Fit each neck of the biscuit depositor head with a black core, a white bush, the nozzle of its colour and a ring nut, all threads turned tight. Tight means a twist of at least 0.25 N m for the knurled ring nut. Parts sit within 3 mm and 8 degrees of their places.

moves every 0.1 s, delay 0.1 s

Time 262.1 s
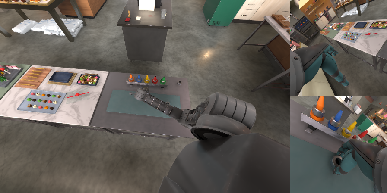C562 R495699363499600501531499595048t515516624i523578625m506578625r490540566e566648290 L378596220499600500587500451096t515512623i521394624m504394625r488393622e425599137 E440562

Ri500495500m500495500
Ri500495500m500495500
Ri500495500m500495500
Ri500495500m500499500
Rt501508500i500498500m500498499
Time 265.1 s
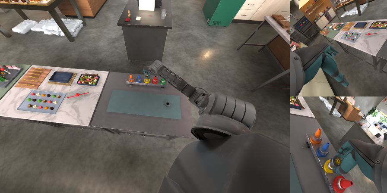C562 R502674400499600501453499588038t515517624i524570625m506571625r490543556e583633318 L378596220499600500587500451096t515512623i521394624m504394625r487393622e425599137 E440562

R500513500
R500511500
R500508500
R500506500
R500505500
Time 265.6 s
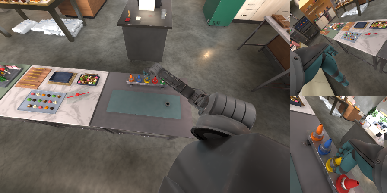C562 R502680401499600501453499588038t515517624i524570625m506571625r490543556e582634317 L378596220499600500587500451096t515512623i521394624m504394625r487393622e425599137 E440562

R500503500
R500502499
hold
hold
R500501500500511500500t502527493i498486496m499486495
R501501500500524500500t502528493i498485496
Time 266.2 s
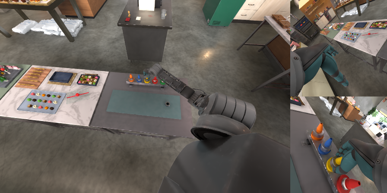C562 R502681401499600501455498589038t515517624i524570626m506571625r490543556e581634316 L378596220499600500587500451096t515512623i521394624m504394625r488393622e425599137 E440562

R501501500500538499500e469516488
R501501501500549499500t503528493
R501501500501554500500
R502501500501555500500
R502501500500555499500
